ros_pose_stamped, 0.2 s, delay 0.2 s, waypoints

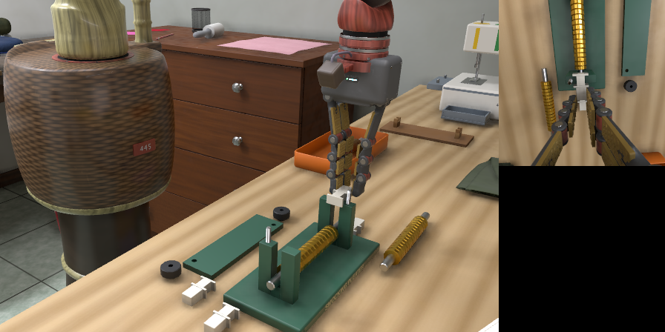R 746 -44 101, -1 0 -100, -100 -8 1, 15. Camera 1055 -620 383, -61 70 -38, 75 66 1
pose: {position: {x: 0.7459, y: -0.0436, z: 0.1011}, orientation: {x: 0.735, y: -0.678, z: -0.002, w: 0.003}}
gripper: {position: 0.0146}

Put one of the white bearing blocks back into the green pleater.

pose: {position: {x: 0.7459, y: -0.0436, z: 0.0911}, orientation: {x: 0.737, y: -0.676, z: -0.003, w: 0.001}}
gripper: {position: 0.0081}
